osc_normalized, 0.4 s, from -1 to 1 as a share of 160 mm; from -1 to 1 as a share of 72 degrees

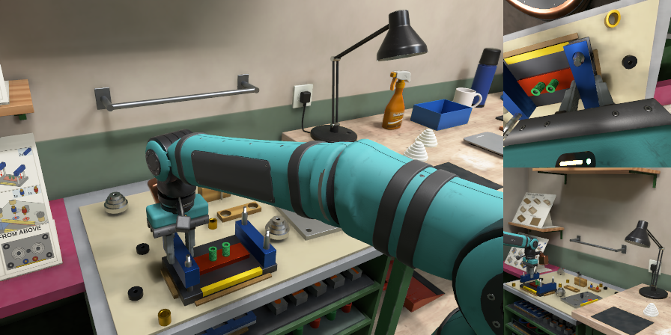R 500 -55 83, 0 0 -100, 34 94 1, 30. Camera 8 333 601, 56 -69 -45, -77 -64 4

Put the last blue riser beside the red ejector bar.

[0.002, 0.001, -0.124, 0.000, 0.000, 0.000, 0.19]
